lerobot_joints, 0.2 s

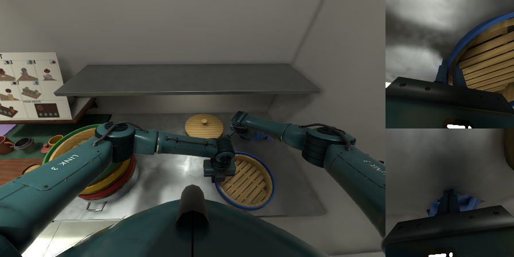R joints 65 22 -94 49 -131 63 -86, 625 -277 15, 31 -35 -88, 75 66 0, 2. L joints 68 -4 -104 77 71 -74 -93, 369 -97 37, -1 -1 -100, 1 -100 1, 14. Torso joints 480. Base. Head 0 46. Camera 109 1 609, 70 0 -72, 0 -100 0
{"right_j1.pos": 65.0, "right_j2.pos": 21.6, "right_j3.pos": -94.3, "right_j4.pos": 49.1, "right_j5.pos": -130.9, "right_j6.pos": 62.9, "right_j7.pos": -86.5, "right_grip.pos": 2, "left_j1.pos": 67.6, "left_j2.pos": -3.7, "left_j3.pos": -103.5, "left_j4.pos": 77.0, "left_j5.pos": 70.5, "left_j6.pos": -73.5, "left_j7.pos": -93.2, "left_grip.pos": 13, "t1.pos": 480.0, "forward.pos": 0.0, "left.pos": 0.0, "turn_left.pos": 0.0, "pan.pos": -0.1, "tilt.pos": 45.8}

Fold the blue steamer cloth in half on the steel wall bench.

{"right_j1.pos": 65.1, "right_j2.pos": 21.7, "right_j3.pos": -94.3, "right_j4.pos": 49.5, "right_j5.pos": -131.0, "right_j6.pos": 63.1, "right_j7.pos": -86.3, "right_grip.pos": 1, "left_j1.pos": 67.8, "left_j2.pos": -3.5, "left_j3.pos": -103.6, "left_j4.pos": 77.7, "left_j5.pos": 70.1, "left_j6.pos": -73.6, "left_j7.pos": -92.5, "left_grip.pos": 1, "t1.pos": 479.7, "forward.pos": -0.2, "left.pos": 0.0, "turn_left.pos": 0.0, "pan.pos": 0.1, "tilt.pos": 45.7}
